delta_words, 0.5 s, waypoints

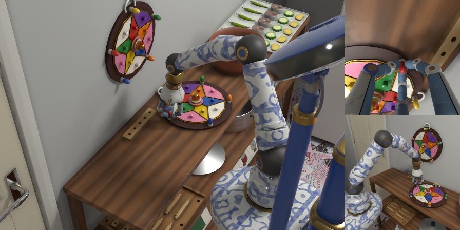R -8 1302 1417, -9 99 6, -75 -10 66, 10, tips 0 -12 145, 11 7 145, -12 7 145. Base. Camera 2179, 0 68 73, 100 0 0

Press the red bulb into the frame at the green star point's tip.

R up 14 tipaway 0 open 5t500498500i502502500m498502500 B500500500
